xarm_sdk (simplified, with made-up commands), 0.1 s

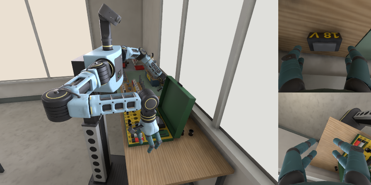R 329 -425 316, 3 -1 -100, -64 77 -2, 43, tips 19 -30 131, 19 29 131, -19 29 131, -19 -30 131. L 485 495 81, 33 16 -93, -44 90 -1, 112, tips 19 66 131, 19 -66 131, -19 -66 131, -19 66 131. Base. Camera 346 -912 812, -10 89 -45, 99 11 -1
right.set_servo_cartesian([329.3, -425.2, 316.3, -178.6, 0.8, -139.9])
right.set_gripper_position(324)
right.move_thumb(18.6, -29.6, 130.9)
right.move_index(18.6, 29.2, 130.8)
right.move_middle(-18.6, 29.1, 130.6)
right.move_ring(-18.6, -29.7, 131.1)
left.set_servo_cartesian([484.5, 495.2, 81.4, -179.6, 21.6, -153.7])
left.set_gripper_position(850)
left.move_thumb(18.5, 66.3, 131.1)
left.move_index(18.6, -66.3, 131.2)
left.move_middle(-18.6, -66.0, 131.0)
left.move_ring(-18.6, 65.8, 131.1)
base.move(0.0, 0.0, 0.0)

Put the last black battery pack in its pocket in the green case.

right.set_servo_cartesian([329.4, -424.9, 316.3, -178.7, 0.9, -139.9])
right.set_gripper_position(325)
right.move_thumb(18.6, -28.9, 130.7)
right.move_middle(-18.6, 28.8, 130.7)
right.move_ring(-18.6, -30.0, 131.2)
left.set_servo_cartesian([485.1, 495.8, 77.5, -179.7, 22.0, -153.7])
left.set_gripper_position(849)
left.move_thumb(18.6, 65.7, 130.9)
left.move_index(18.6, -66.0, 131.5)
left.move_middle(-18.6, -65.9, 131.0)
left.move_ring(-18.6, 65.8, 131.3)
base.move(0.0, 0.2, 0.0)
